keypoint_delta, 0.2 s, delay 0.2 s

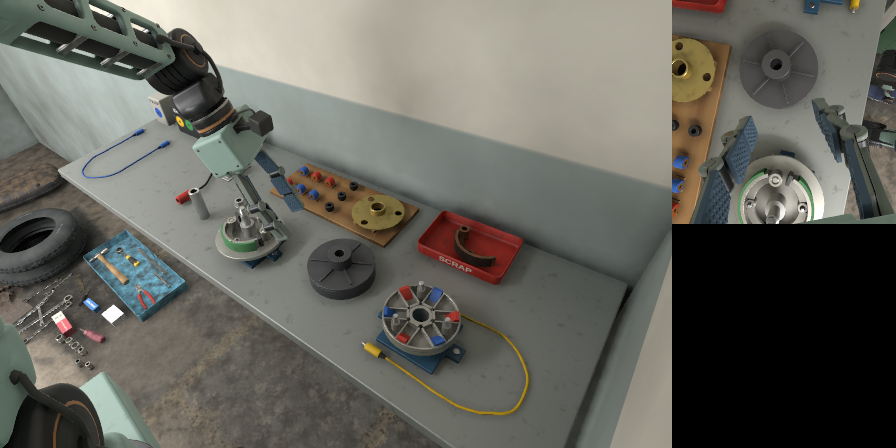R -132 454 525, 38 92 -11, -23 -2 -97, 63. Camera 588, -7 68 73, 99 10 0

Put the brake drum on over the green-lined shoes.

R549503467483497534534500530
